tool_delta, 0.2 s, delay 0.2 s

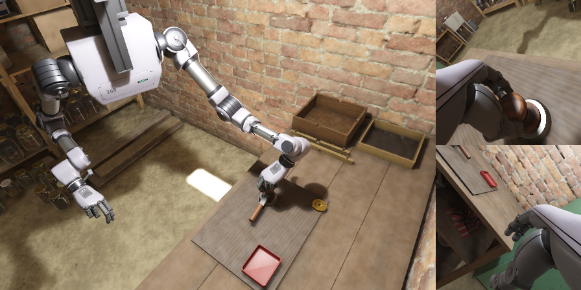R -506 842 569, 13 93 -33, 85 -28 -44, 68, tips 15 5 125, 24 89 126, 5 88 125, -11 40 66, -27 37 60. L 151 883 713, 1 100 0, 94 -1 35, 45, tips 15 -18 124, 23 -77 126, 5 -77 125, -11 -40 65, -27 -37 59. Base. Camera 982, -5 66 75, 100 8 0

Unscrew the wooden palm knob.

R500500500500500500499t500500500i500500500m500500500r500500499l500500501 L501499501501500397483t503469491i499519496m500517495r500500495l500500497 B500500500
